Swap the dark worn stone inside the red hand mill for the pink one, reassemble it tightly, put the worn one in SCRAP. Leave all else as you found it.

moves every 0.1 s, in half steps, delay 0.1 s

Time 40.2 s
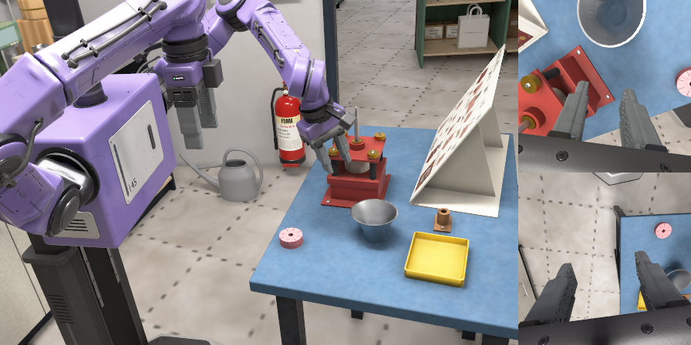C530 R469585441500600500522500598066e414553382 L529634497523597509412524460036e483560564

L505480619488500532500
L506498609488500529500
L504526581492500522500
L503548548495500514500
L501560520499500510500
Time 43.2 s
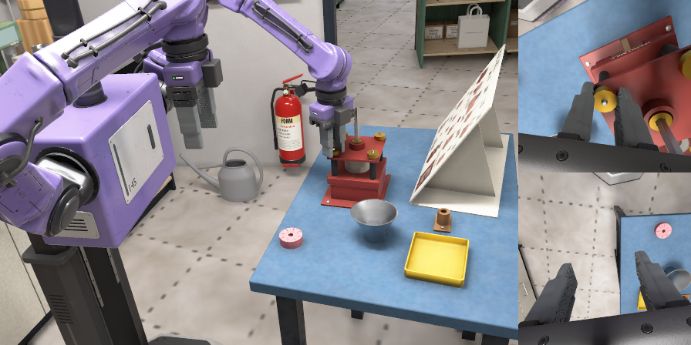C530 R469585441500600500522500597066e414553382 L530641521500600500576500565026e467544556

L500500497500364500500
L500502497500364500500
L500502497500364500500
L501502498500362500500
L501502498500362500500
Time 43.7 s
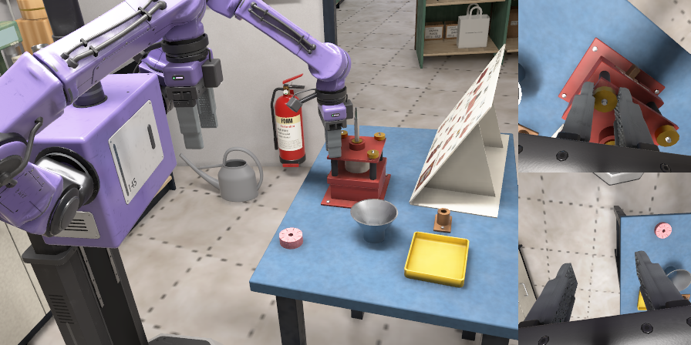C530 R469585441500600500522500597066e414553382 L530641521500600500483500599026e462542541

L501502498500364500500e486508446
L500502500500372500500e492506467
L500502500500410500500
L500502500500452500500
hold
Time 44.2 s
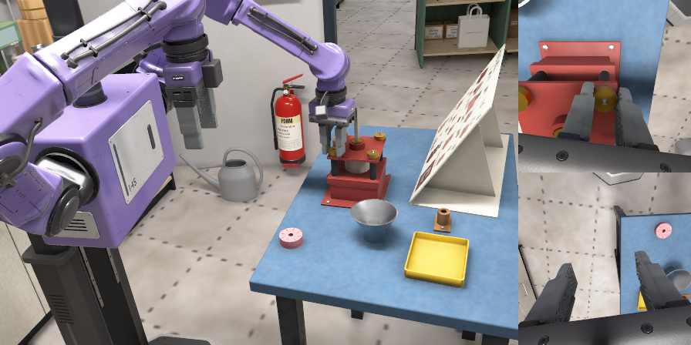C530 R469585441500600500522500597066e414553382 L530641521500600500414500552026e459543531

hold
hold
L500502500500546500510
L500502500500594500500
L500500500500628500500
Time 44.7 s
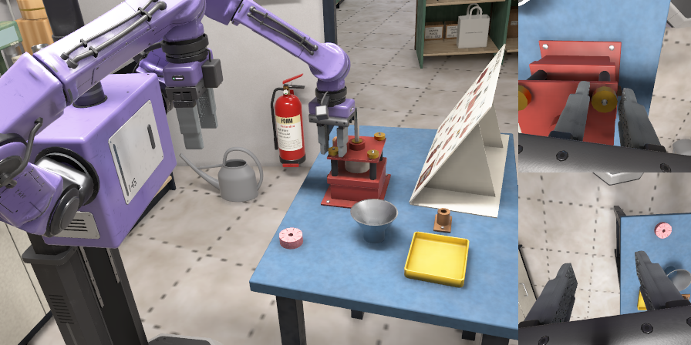C530 R469585440500600500522500597066e414553382 L530641521500600500418500557036e460543531

L500500500500636500500
L500498500500636500500
L500500500500638500500
L500498500500638500500
L500500500500638500500
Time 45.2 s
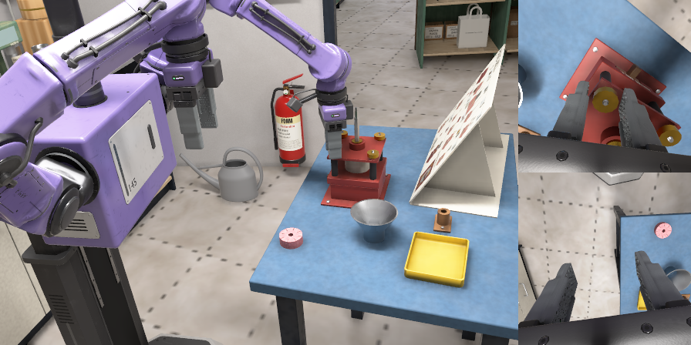C530 R469585441500600500522500597066e414553382 L530642521500600500506500600036e464542544

L500500500500636500500
L502500501500636500500e525520572
L502498501500636500500
L502500501500636500500
L500500500500636500500
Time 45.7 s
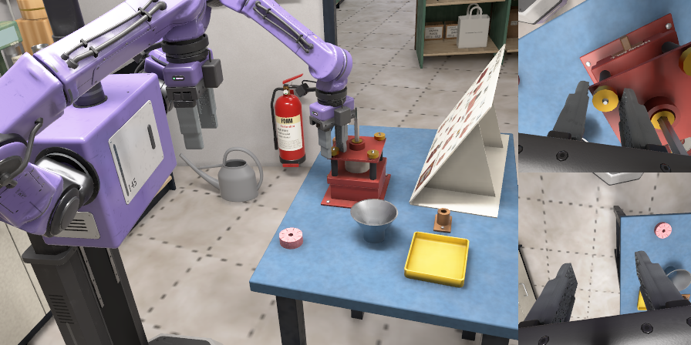C530 R469585441500600500522500597066e414553382 L531641521500600500589500546036e469545559

L500500500500636500500
L500498500500636500500e524540564
L500500500500636500500
L500500500498636499500
L500500500498636499500
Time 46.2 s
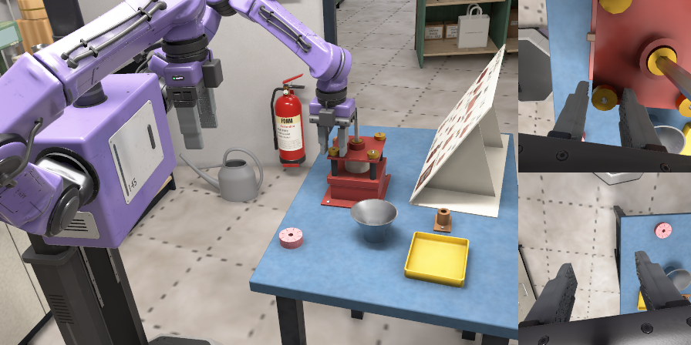C530 R469585441500600500522500597066e414553382 L531641521500600500585500447036e474553573

L500500500500636500500
L500500500500636500500
L500500500500636500500e518550537
L500500500500638500500
L500500500500638500500
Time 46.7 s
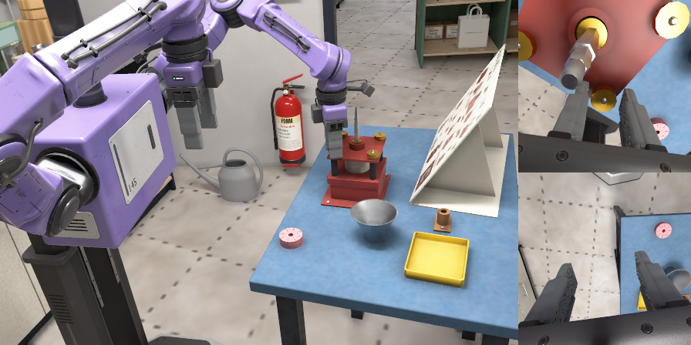C530 R469585441500600500522500597066e414553382 L531641521500600500499500400036e478562582

L500500500500638500500
L500500500500636500500
L500500500500628500500
L500500500500590500500
L500500500500548500500
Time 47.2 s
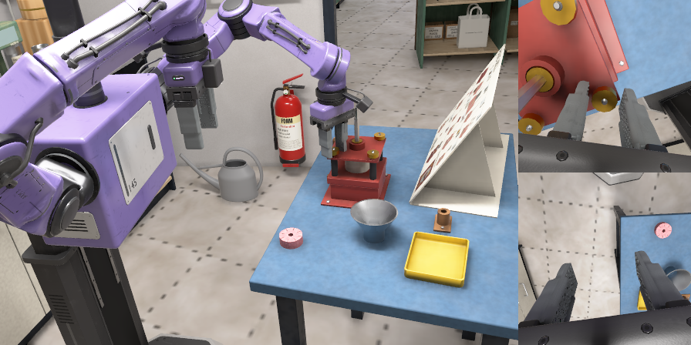C530 R469585441500600500522500597066e414553382 L531642521500600500415500448036e481571587

hold
hold
hold
L500500500500452500464e498494499
L500500500500406500500
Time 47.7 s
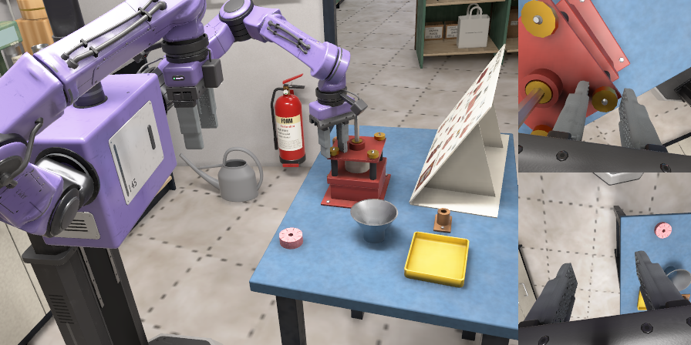C530 R469585441500600500522500597066e414553382 L531642521500600500409500459035e482573588

L500500500500372500500
R500500500 L500500500500364500500
L500500500500364500500
L498500499500362500500e484458476
L498500499500364500500
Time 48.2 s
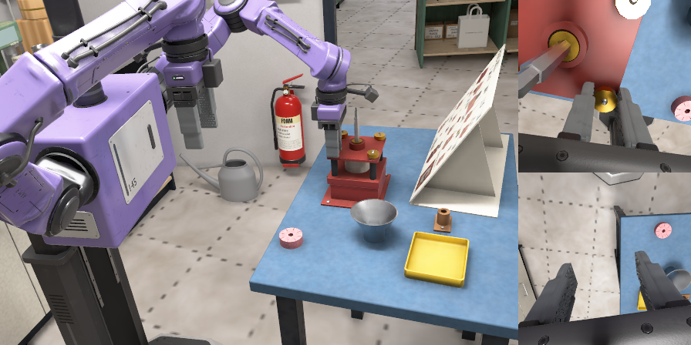C530 R469585441500600500522500598066e414553382 L531642521500600500479500402025e480566584

L498500499500364500500
L498500499500364500500
L498500499500362500500
L498500499500362500500e480456456
L498500499500362500500
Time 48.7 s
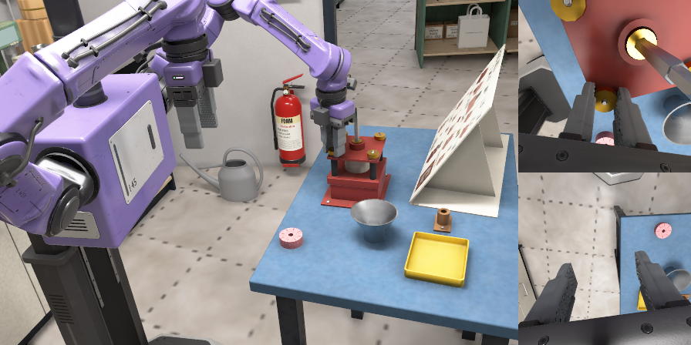C530 R469585441500600500522500597066e414553382 L531642521500600500574500432024e476556577

L500500497500364500500
L500500497500364500500
L500500497500364500500
L500500497502362501500
L500500497502362501500e477474435
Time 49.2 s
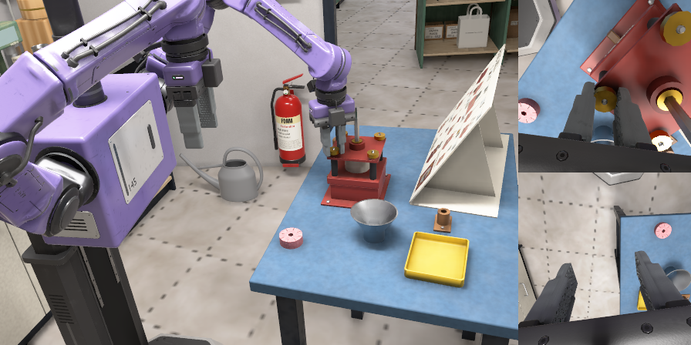C530 R469585441500600500522500597066e414553382 L530641521500600500596500528024e471547565

L500500497502362501500
L500500497500364500500
L500500497500364500500
L500500497500364500500
L500500497500362500500
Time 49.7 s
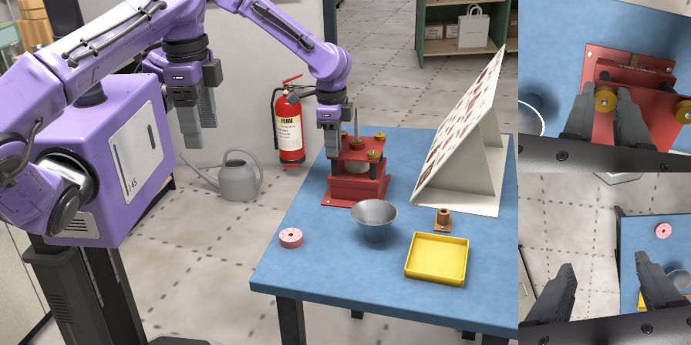C530 R469585441500600500522500597066e414553382 L530641521500600500525500597024e465542551

L501500498500362500500
L501500498500364500500
L501500498500364500500
L500500500502372501500
L500500500502408501500
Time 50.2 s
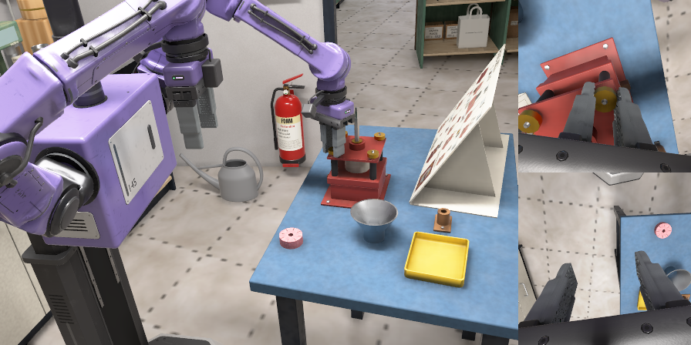C530 R469585441500600500522500597066e414553382 L530641521500600499429500571024e461542536

hold
hold
hold
hold
L500500500500546500512
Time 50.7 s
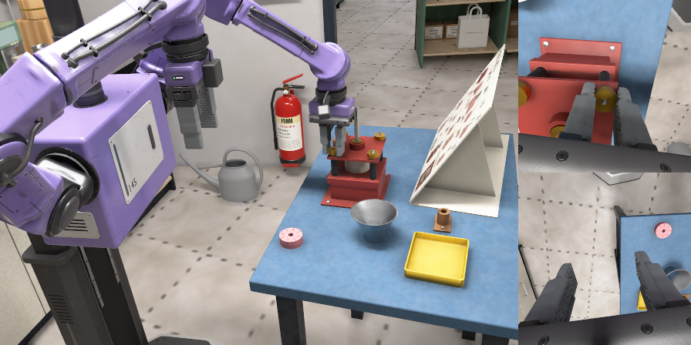C530 R469585441500600500522500597066e414553382 L531641521500600499411500546024e459543531

L500500500500592500500
L500500500500628500500
L499500502500636500500
L500500500500636500500
L500500500500636500500
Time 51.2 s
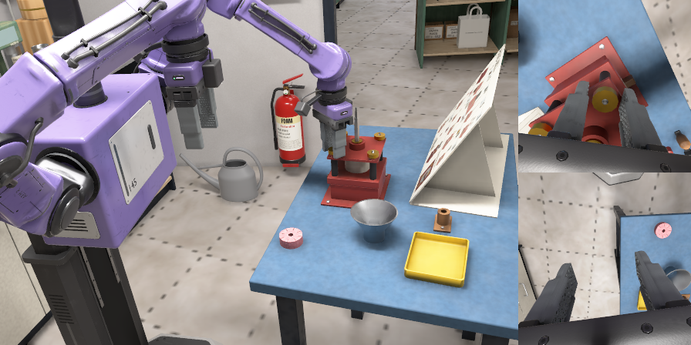C530 R469585441500600500522500597066e414553382 L530641521500600500465500594036e462542539

L500500500501636498500
L500500500501638498500
L500500500500638500500e523516574
L500500500500636500500
L502500501500636500500
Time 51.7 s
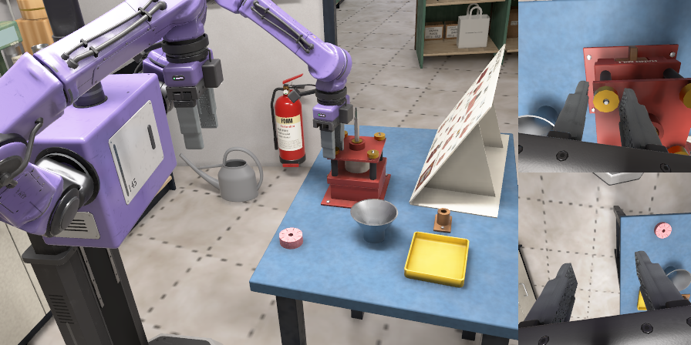C530 R469585441500600500522500597066e414553382 L530641521500600500563500578036e466543553

L502500501500636500500
L500498500500636500500
L500498500500636500500
L500500500500636500500
L500500500500636500500e525544559
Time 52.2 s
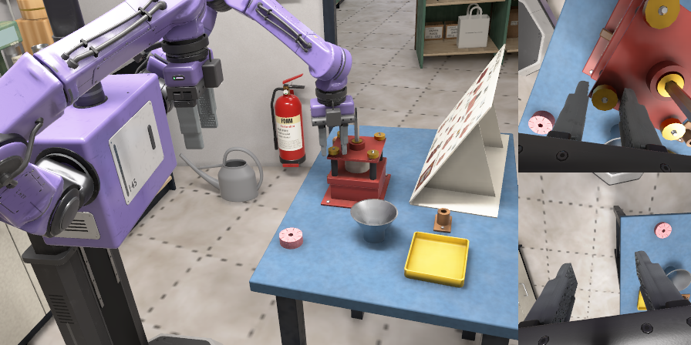C530 R469585441500600500522500597066e414553382 L530641521500600500599500486036e472549568

L500500500500636500500
L500500500500636500500
L500500500500636500500
L500500500500636500500
L500500500498638499500
